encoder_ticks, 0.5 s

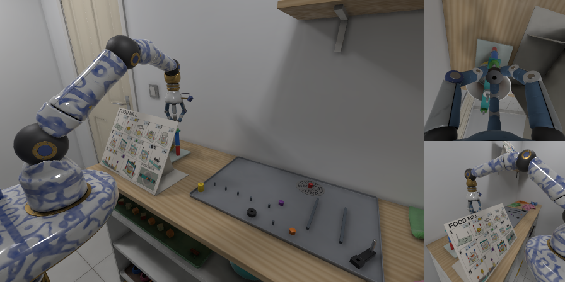R joints 14 43 37 70 -25 74 -139, 615 67 208, 1 0 -100, -95 32 -1, 26, tips 0 -22 146, 18 10 146, -18 10 146. Torso joints 579. Base. Camera -93 -647 504, 76 53 -38, 57 -82 0
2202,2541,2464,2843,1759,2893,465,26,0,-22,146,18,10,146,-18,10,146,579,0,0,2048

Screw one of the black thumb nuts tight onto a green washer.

2204,2547,2462,2849,1757,2879,466,11,0,-10,141,3,2,138,-3,2,138,579,0,0,2048
